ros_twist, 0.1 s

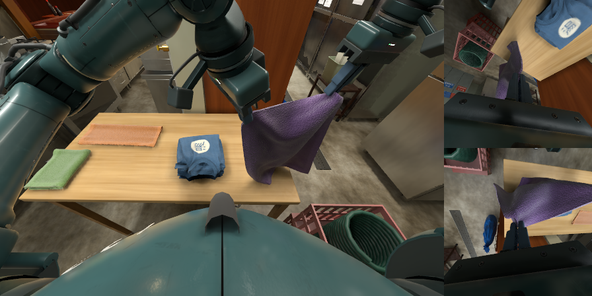R 445 -264 1155, 14 18 -97, -31 94 13, 4. L 356 -47 1143, 25 -31 -92, 88 46 8, 2. Base. Head 0 49. Camera 108 0 1328, 66 0 -75, 0 -100 0

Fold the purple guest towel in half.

right_twist: {linear: {x: -0.050, y: -0.020, z: 0.053}, angular: {x: 0.05, y: 0.05, z: -0.37}}
right_gripper: {position: 0.005}
left_twist: {linear: {x: 0.050, y: 0.010, z: 0.071}, angular: {x: 0.21, y: -0.01, z: -0.43}}
left_gripper: {position: 0.001}
cmd_vel: {linear: {x: 0.000, y: 0.000}, angular: {z: 0.00}}
head: {pan: 0.00, tilt: 0.00}
